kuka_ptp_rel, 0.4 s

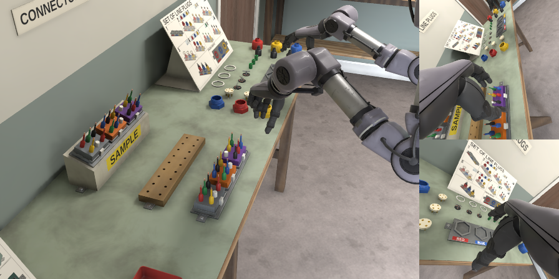R joints 0 -10 110 -11 -60 2, 514 -233 142, 23 0 -97, 97 -10 23, 96, tips 15 -12 123, 26 105 124, 5 106 125, -16 106 122, -40 102 103. L joints -17 25 137 32 -77 -29, 370 283 170, 15 15 -98, -71 71 0, 59, tips 15 -10 124, 24 -84 125, 5 -84 125, -11 -40 66, -27 -38 59. Torso joints 547. Base. Camera -78 1185 786, 47 -68 -56, -82 -57 0

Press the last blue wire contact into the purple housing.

END
